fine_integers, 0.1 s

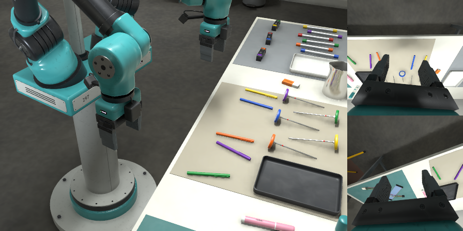R 557 -432 191, 1 0 -100, 0 100 0, 74. L 536 36 191, 0 0 -100, -1 100 0, 70. Camera 1031 -945 750, -44 67 -59, 84 55 1
55664,-43176,19078,18,31332,-22,7359,53620,3583,19094,-92,31409,-21,6999

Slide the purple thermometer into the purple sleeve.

57042,-40204,17977,289,31089,-100,3359,56383,5539,17794,-500,31211,15,2999
